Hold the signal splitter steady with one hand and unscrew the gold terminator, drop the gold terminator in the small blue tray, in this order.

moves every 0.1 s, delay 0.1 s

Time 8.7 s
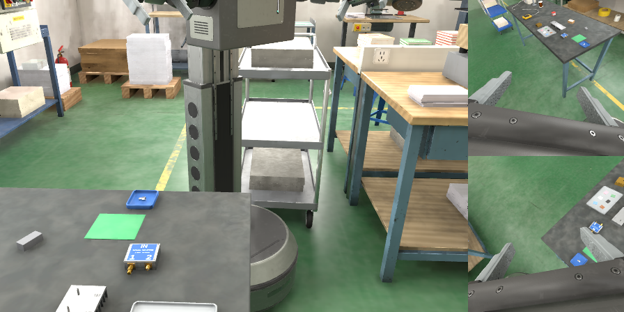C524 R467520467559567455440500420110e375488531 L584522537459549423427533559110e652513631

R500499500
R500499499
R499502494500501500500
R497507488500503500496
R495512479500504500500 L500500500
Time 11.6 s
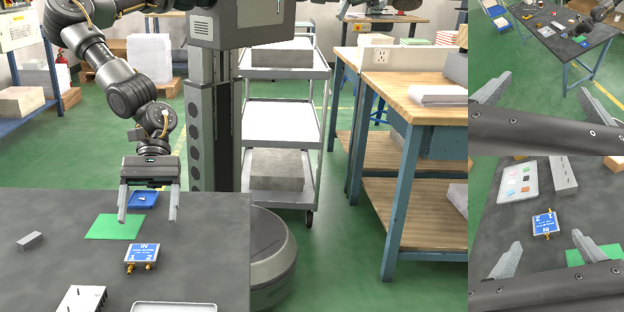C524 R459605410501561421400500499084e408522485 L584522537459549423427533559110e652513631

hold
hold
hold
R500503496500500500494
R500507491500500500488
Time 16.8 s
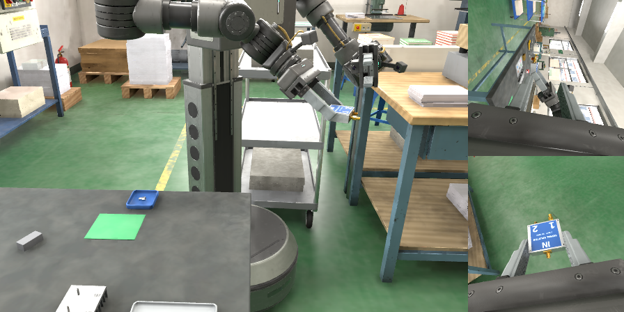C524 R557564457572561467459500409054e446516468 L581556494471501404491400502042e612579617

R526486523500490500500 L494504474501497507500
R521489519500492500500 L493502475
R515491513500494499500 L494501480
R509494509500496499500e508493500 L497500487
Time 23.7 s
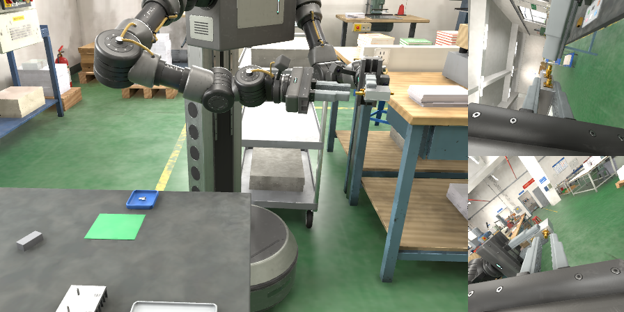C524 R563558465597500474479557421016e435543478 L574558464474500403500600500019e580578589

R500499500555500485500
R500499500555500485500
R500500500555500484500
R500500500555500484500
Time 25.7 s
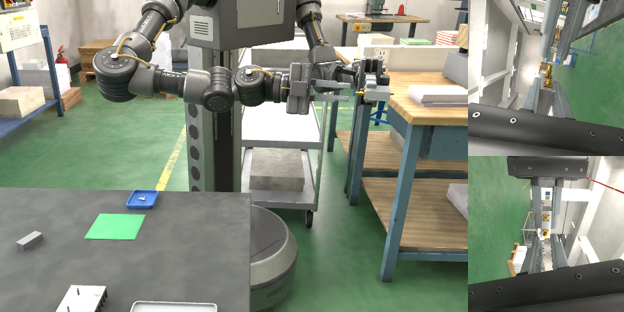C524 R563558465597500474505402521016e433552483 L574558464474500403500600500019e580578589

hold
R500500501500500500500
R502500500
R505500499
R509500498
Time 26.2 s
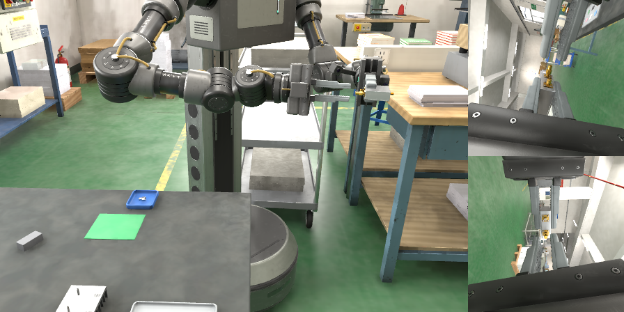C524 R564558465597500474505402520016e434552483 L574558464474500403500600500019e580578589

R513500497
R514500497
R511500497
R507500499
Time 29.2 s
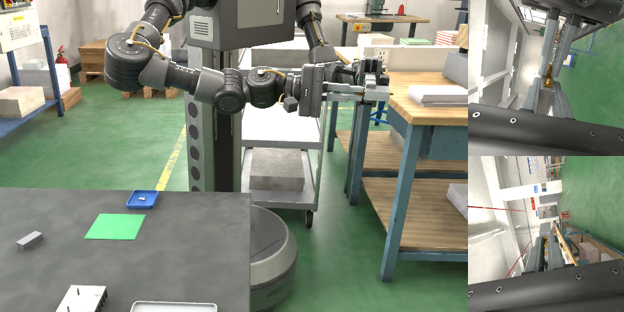C524 R569558463597500474493596473007e441543475 L574558464474500403500600500019e580578589

R499500501446500515500
R499500501445500515500e501493497
R499500501445500515500
R499500501445500515500
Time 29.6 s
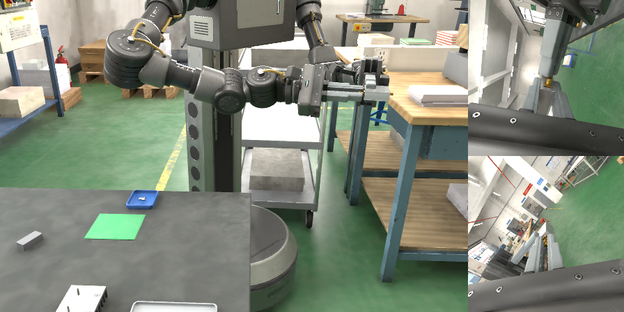C524 R569558463597499474477546414007e442541474 L574558464474500403501600500019e580578589

R499501501446500515500
R499500501446500515500e502493497
R498500501446500515500
R499500500449500514500
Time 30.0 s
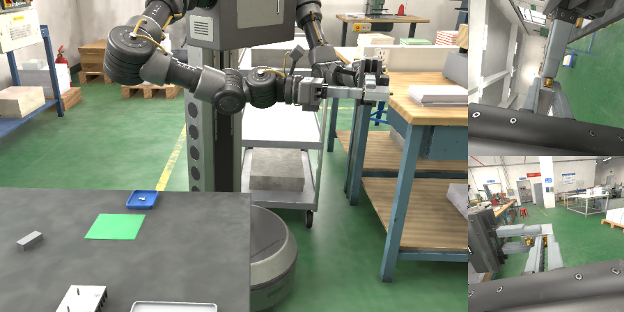C524 R569558463597499474475468409007e443538473 L574558464474500403501600500019e580578589

R499501500468500509500
R499500500487500504500
hold
hold
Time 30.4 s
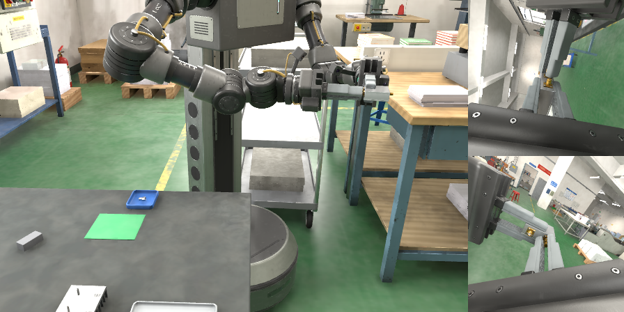C524 R569558463597500474481433428007e443538473 L573558464474500403501600500019e580578589

hold
R499501501501500500514
R499501501501500500509
hold
hold
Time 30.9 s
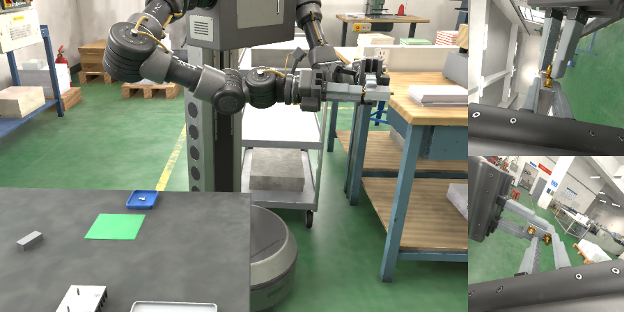C524 R569558464597500475481433428016e443538473 L574558464474500403500600500019e580578589

hold
R500499500
R500499500511500497500
R500499500532500491500
R500500500548500487500e499503501
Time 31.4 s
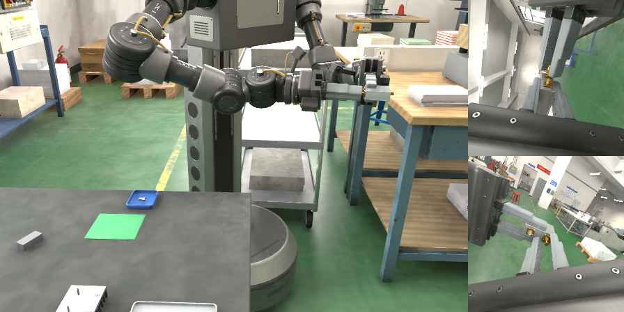C524 R569558463597500474478450416016e442538474 L574558464474500403500600500019e580578589

R500500500554500485500
R501500500553500485500
R501500500554500485500
R501499500554500485500e499503502
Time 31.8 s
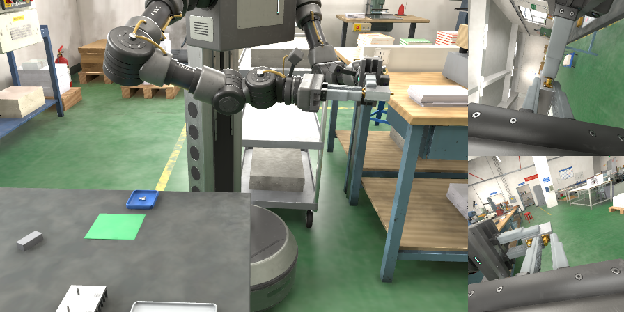C524 R569558463597499474475527407016e442541475 L574558464474500403500600500019e580578589

R500499501554500485500
R500499501554499486500
R500500501554499485500
R500499499554500485500
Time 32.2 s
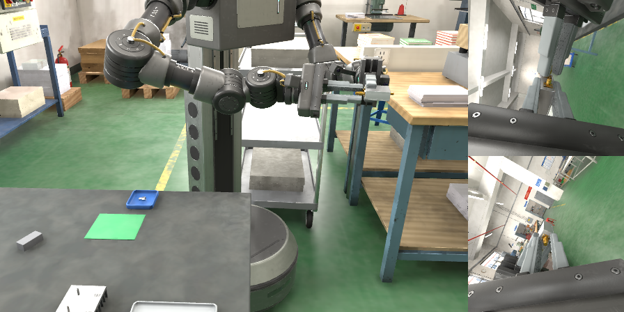C524 R569558463597499474489588455016e441543476 L574558464474500403500600500019e580578589

R501501500554500486500e499505502
R501499500554500485500
R501500501554500485500
R500500501554500485500
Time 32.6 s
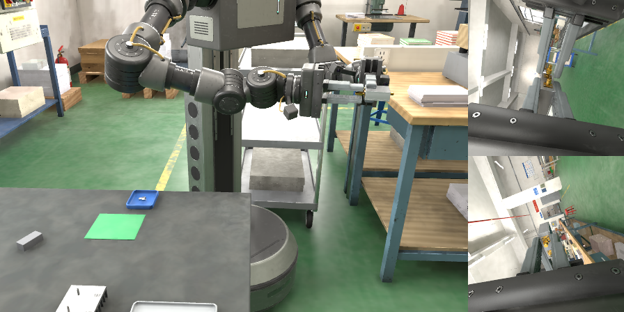C524 R570558463597499474509595530016e441546477 L574558464474500403500600500019e580578589

R499500500554499486500e498503502
R500499500554499485500
R500499500554500485500
R500500501554500485500e499505503
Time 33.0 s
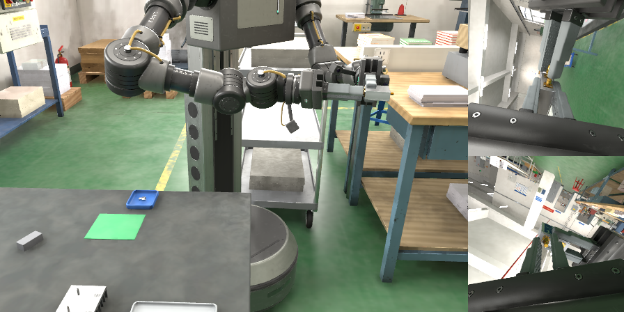C524 R569558463597499474523543587016e440548478 L574558464474500403500600500019e580578589

R500500500554500486500
R500500500554500485500
R500500500554500485500
R500500501555499485500
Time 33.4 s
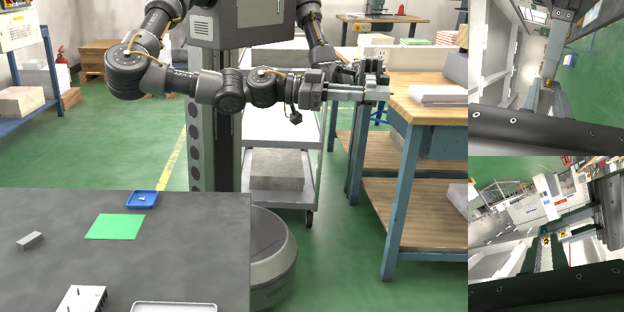C524 R569558463597500474524465591016e440551480 L574558464474500403500600500019e580578589

R500499501554499485500e499504502
R500500501554500485500
R500499500554500485500
R500500500542500489500
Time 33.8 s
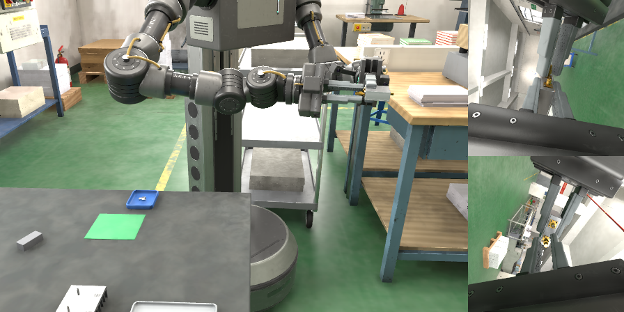C524 R569558463597500474510408538016e439553481 L574558464474500403500600500019e580578589

R500500500521500494500
R500499500506500498500
hold
R500500500500500500484
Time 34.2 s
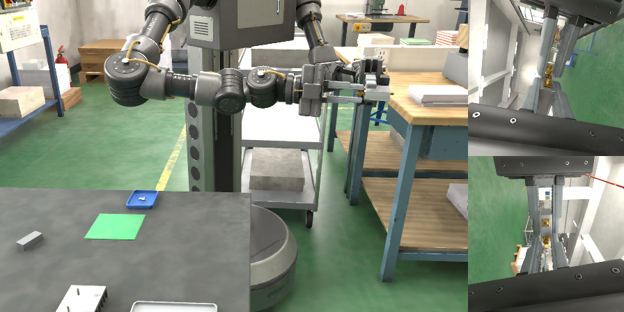C524 R569558463597500474505402520016e439554482 L574558464474500403500600500019e580578589

hold
hold
hold
hold
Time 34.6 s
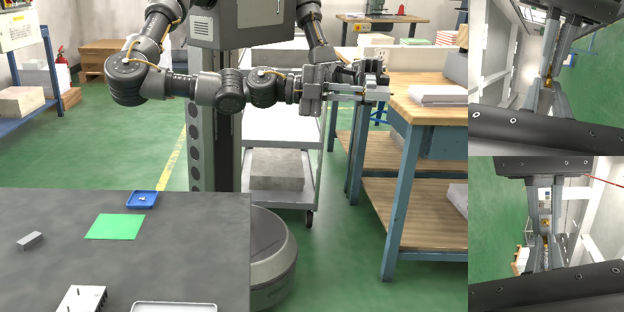C524 R569558463597499474505402520007e439554482 L574558464474500403500600500019e580578589

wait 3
R500500501478500506500
R500500501457500512500e500492495
R500500500447500515500
R500500500446500515500
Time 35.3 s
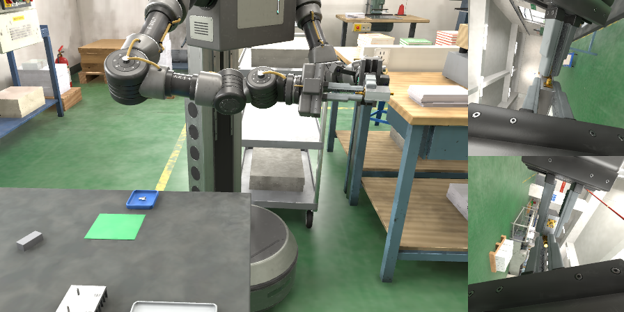C524 R569558463597499474516424563007e439552480 L574558464474500403500600500019e580578589

R500500500446500515500
R500500501446500515500
R500500501446501515500e501491495
R500500501446501515500
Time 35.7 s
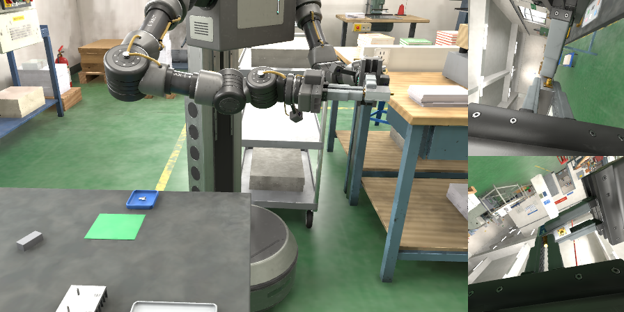C524 R569558463597499474526495596007e440549479 L574558464474500403501600500019e580578589

R500500500446500515500
R500500500446500515500
R499500500446500515500
R499500501446501515500
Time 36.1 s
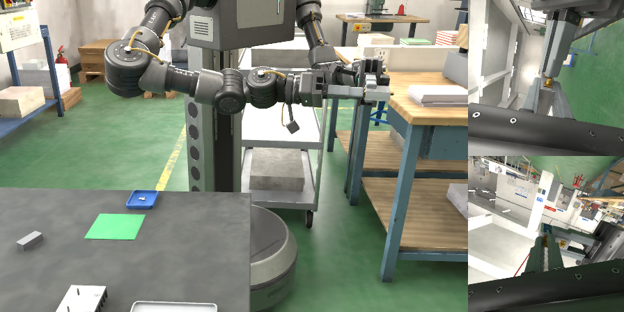C524 R569558463597499474519568570007e440547478 L574558464474500403500600500019e580578589

R500500501446500515500e502492496
R500500501446500515500
R499500500445500515500
R499500501446501515500
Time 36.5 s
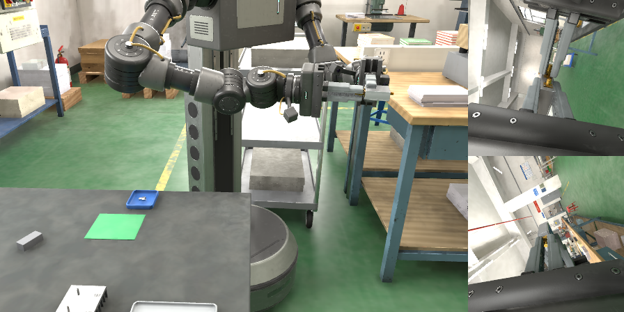C524 R569558463597499475501600501007e441544476 L574558464474500403500600500019e580578589

R499500501446500515500e502492496
R499500501446500515500
R499500501446500515500
R499500501446500515500
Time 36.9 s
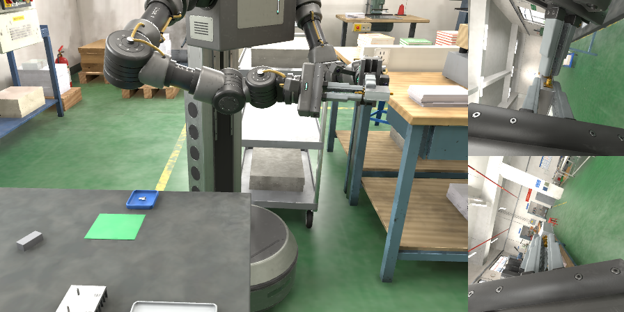C524 R569558463597500474482570431007e441542475 L574558464474500403500600500019e580578589

R499500501446500515500
R499500501445500515500e502493497
R499500501445500515500
R499500501446500515500
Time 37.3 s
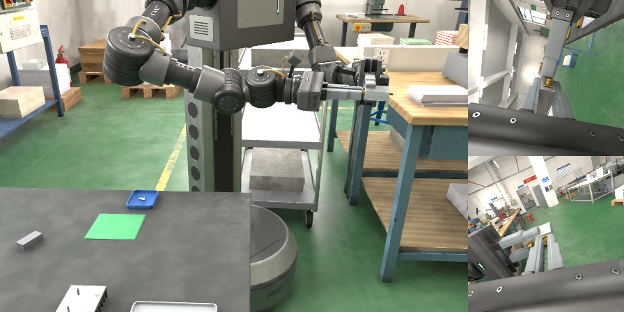C524 R569558463597500474474497403007e442539474 L574558464474500403501600500019e580578589

R499501501446500515500
R499500501450500514500e502493497
R499500501467500509500
R499500501
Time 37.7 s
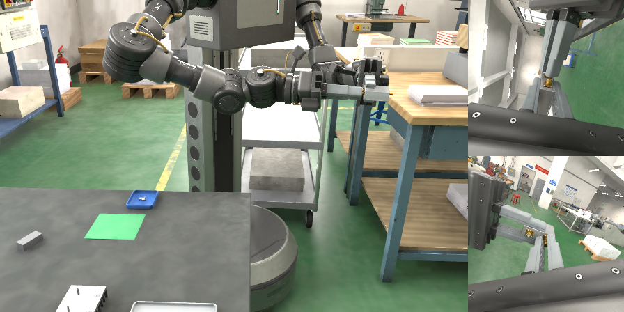C524 R569558463597500474480435427007e443537473 L573558464474500404501600500019e580578589

hold
R499500501500500500500
hold
hold
R499500501501500500515
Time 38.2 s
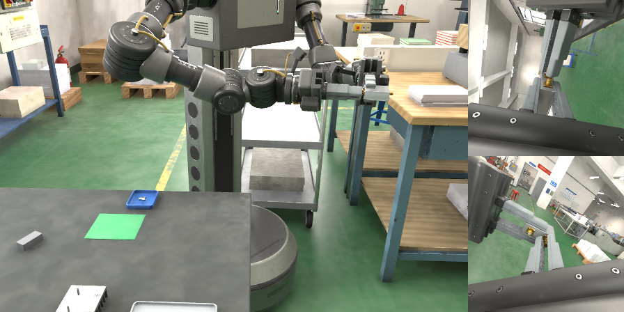C524 R569558463597499474480433429007e443537473 L573558464474500404501600500019e580578589

R499500501501500500509
hold
hold
R500500500512500497500
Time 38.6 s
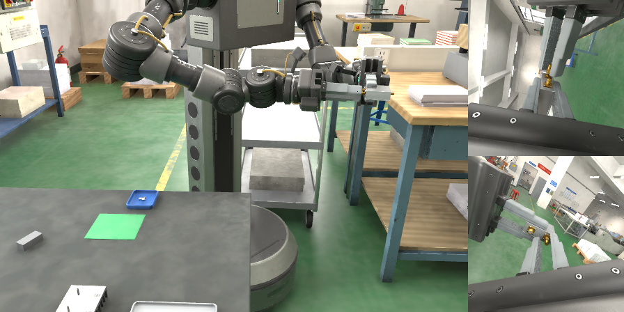C524 R569558463597500474480433428016e443537473 L574558464474500403500600500019e580578589

R500500500532499491500
R500500500548499487500
R500499500554500485500
R501499500554500485500e499505502
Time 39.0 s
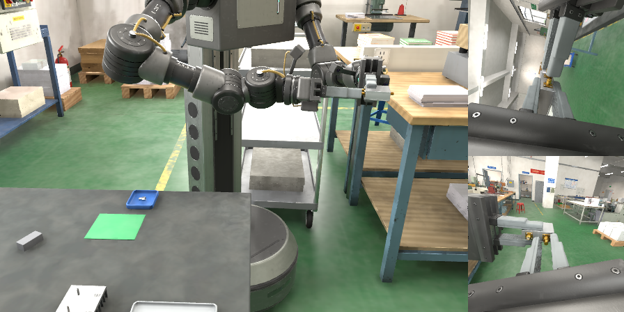C524 R569558463597500474475487404016e442539474 L574558464474500403500600500019e580578589

R501499501554500485500
R501500500554500485500
R500500500555500485500
R500500500554500486500e499502501
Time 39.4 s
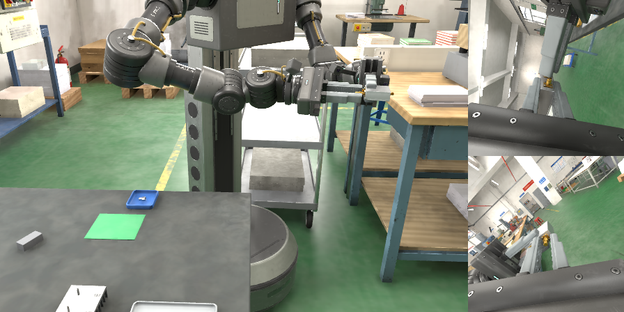C524 R569558463597500474480563425016e441542475 L574558464474500403500600500019e580578589

R500499501554500485500
R501499501554500485500
R501500501554499485500
R500499500554499485500
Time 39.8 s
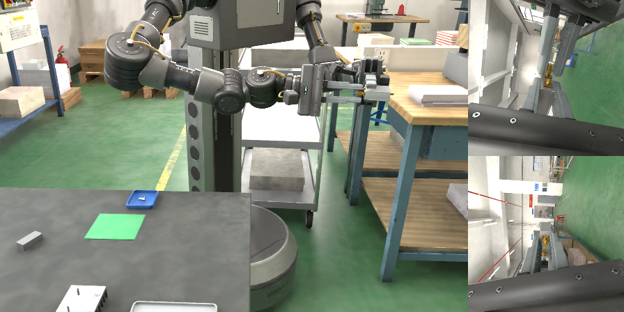C524 R569558463597499474498600491016e441544476 L574558464474500403500600500019e580578589

R500500500554500485500e499504502
R500500500554500486500
R500500500554500486500
R500499500554500485500
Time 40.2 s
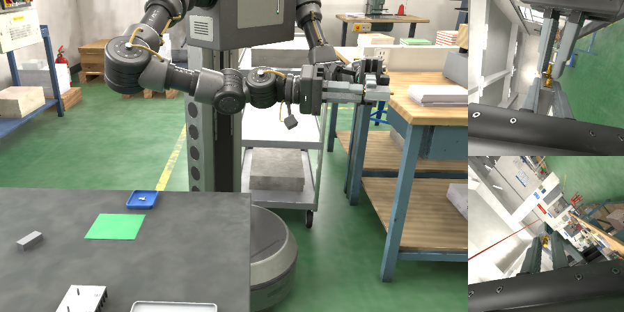C524 R569558463597500474517575564016e440546477 L574558464474500403500600500019e580578589

R500499501554500485500
R500500500554499485500e499505503
R500500500554499485500
R500500500554500485500
